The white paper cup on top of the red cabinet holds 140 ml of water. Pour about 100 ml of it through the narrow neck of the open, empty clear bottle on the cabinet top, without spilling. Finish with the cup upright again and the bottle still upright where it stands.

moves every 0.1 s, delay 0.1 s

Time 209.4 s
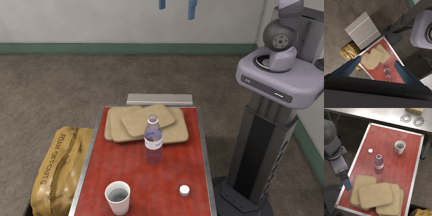C540 R513586481500600499570500428128e585521458

hold
R499502497501499500500
R498506493503496501500
R497513485506493502500
R495520476508489502500
R493525468510486502500
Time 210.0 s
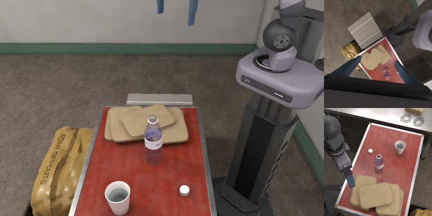C540 R511592474497600507577507436128e588520456

R492528464511485503500
R493528463511485503500
R493528461510486503500
R492529459510486503500
R492529459510486503500
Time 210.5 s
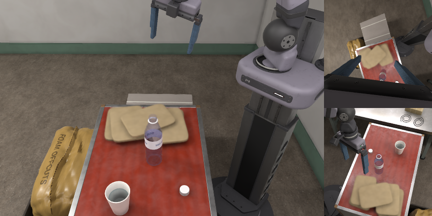C540 R508608454487596527590522463128e587520452

R493529459510486503500
R493529458509486503500
R492528458509486502500
R492529459509486502500
R492529458509487503500
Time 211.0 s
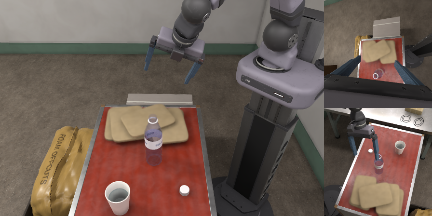C540 R504624431474588540595531493128e576524440

R493528458509487503500
R493528458510486502500
R492529458510486503500
R492529458509486503500
R492529458509486503500
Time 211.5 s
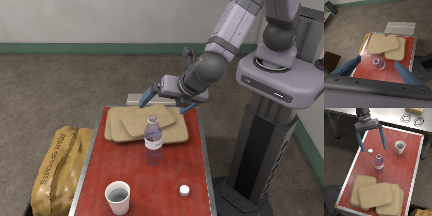C540 R499640408458577548591534524128e567536419

R491529459510485503500
R491529459511485503500
R491529460511485503500
R491528462510485503500
R491528464510485503500
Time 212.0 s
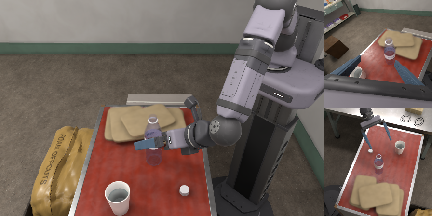C540 R494656386441564549578530555128e564557398

R491527466511485503500
R491526468511485503500
R491525471510485503500
R491524475511484503500
R491524477511484502500
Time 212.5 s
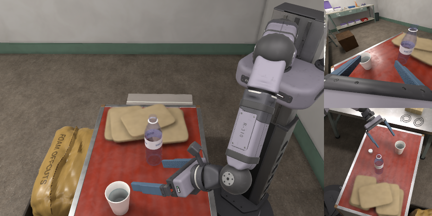C540 R489670369425551542558519579128e566580388

R491522480511485502500
R491521483511485503500
R492519488510486503500
R492516493508487502500
R494512496506490502500
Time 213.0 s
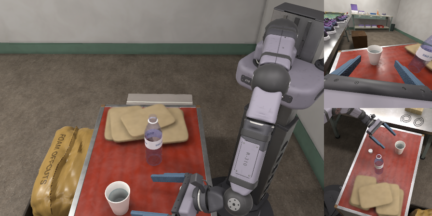C540 R485681361413540529534504594128e567595386

R496508499504493501500
R498503499502496501500
R499501500
hold
hold
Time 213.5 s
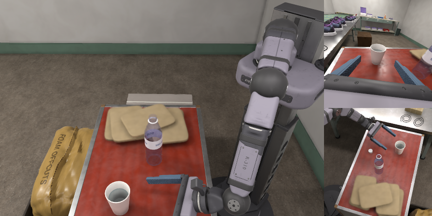C540 R484683360411537525527501596128e567597386

R494503501
R487506503500500500494
R477512506
R469516507500500500481
R467518508
R468516508500500500487
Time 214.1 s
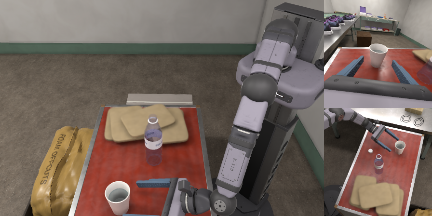C540 R472689363411537526528500596103e560608391

R473513507
R479510505500499500494
R486506504
R491503502
R496502501
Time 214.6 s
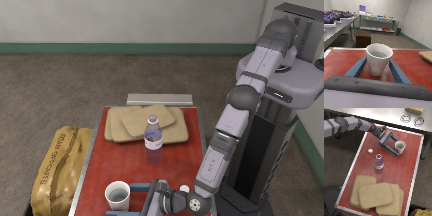C540 R460694366411537525527500596084e557619396

hold
hold
R500500499500500500474
hold
R500500500
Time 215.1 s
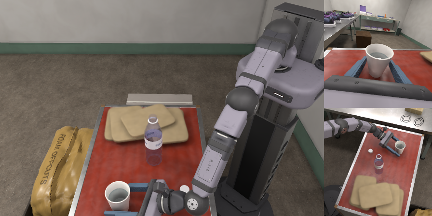C540 R460695366411537525527500596066e557620396

hold
hold
hold
hold
R500495500
